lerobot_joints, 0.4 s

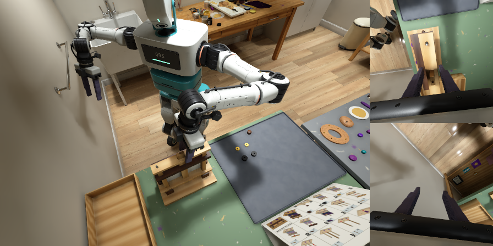R joints 94 86 -76 137 87 -89 51, 375 -330 265, 35 0 -94, 0 100 0, 66. L joints 107 59 -88 98 101 -96 2, 483 299 315, 12 -9 -99, 62 79 0, 44. Torso joints 391. Base. Camera 715 474 906, -49 -33 -81, -47 88 -8
{"right_j1.pos": 93.7, "right_j2.pos": 86.1, "right_j3.pos": -76.2, "right_j4.pos": 136.8, "right_j5.pos": 87.2, "right_j6.pos": -89.0, "right_j7.pos": 50.6, "right_grip.pos": 52, "left_j1.pos": 107.4, "left_j2.pos": 58.8, "left_j3.pos": -88.4, "left_j4.pos": 97.7, "left_j5.pos": 101.0, "left_j6.pos": -96.2, "left_j7.pos": 2.4, "left_grip.pos": 35, "t1.pos": 391.4, "forward.pos": 0.0, "left.pos": 0.0, "turn_left.pos": 0.0}

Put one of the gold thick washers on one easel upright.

{"right_j1.pos": 93.7, "right_j2.pos": 86.0, "right_j3.pos": -76.2, "right_j4.pos": 136.8, "right_j5.pos": 87.2, "right_j6.pos": -89.0, "right_j7.pos": 50.7, "right_grip.pos": 52, "left_j1.pos": 112.7, "left_j2.pos": 56.9, "left_j3.pos": -84.6, "left_j4.pos": 93.6, "left_j5.pos": 104.3, "left_j6.pos": -104.4, "left_j7.pos": 3.5, "left_grip.pos": 35, "t1.pos": 391.4, "forward.pos": 0.0, "left.pos": 0.0, "turn_left.pos": 0.0}
